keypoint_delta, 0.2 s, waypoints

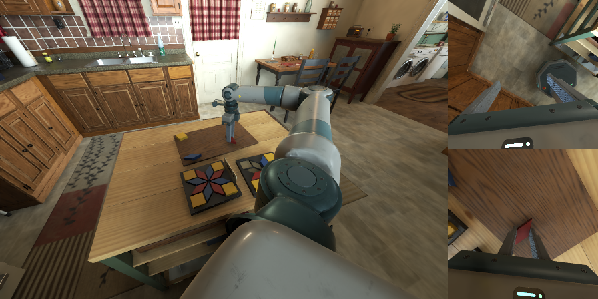R 34 513 691, 1 100 0, 40 0 92, 34. L -506 287 -289, 0 100 0, 52 0 85, 128. Base. Head -59 41. Camera 546, 0 66 75, 100 0 0

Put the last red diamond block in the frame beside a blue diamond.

R501485499504499508497499491 L500500499 B500500500 E501500
